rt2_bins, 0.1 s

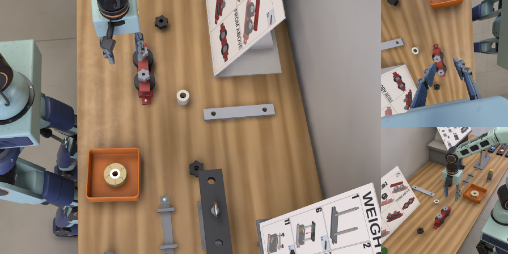R 338 60 181, 0 -1 -100, -100 -4 0, 56. Base. Camera 426 -569 1183, 5 39 -92, 100 -10 1

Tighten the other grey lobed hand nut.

1 128 128 128 128 128 128 151 128 128 128
